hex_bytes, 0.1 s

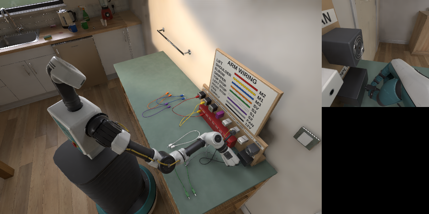R 398 985 477, 56 81 17, 28 0 -96, 1, tips 14 34 125, 16 56 126, 7 45 62, -10 43 55, -22 42 51. Base. Camera 1039, -5 72 69, 100 6 0

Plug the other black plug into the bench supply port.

81E7EF812800800800FFF80B7EA80C7FF81180E800800800800800800800800800800800800
